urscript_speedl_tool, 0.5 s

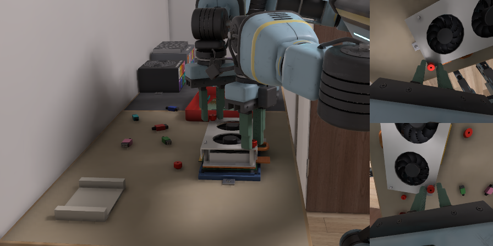R 51 328 1073, 0 100 0, -96 0 -28, 26. L 120 330 893, 0 100 0, 71 0 71, 26. Base. Camera 409, -1 31 95, 100 4 0

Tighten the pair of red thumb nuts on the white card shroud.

speedl(in_tool([0.000, 0.000, -0.001, 0.00, 0.00, -2.08]), a=5) # right
rq_move(194) # right
speedl(in_tool([0.000, -0.001, 0.000, 0.00, 0.00, -2.07]), a=5) # left
rq_move(195) # left
set_base([0.000, 0.000, 0.000])
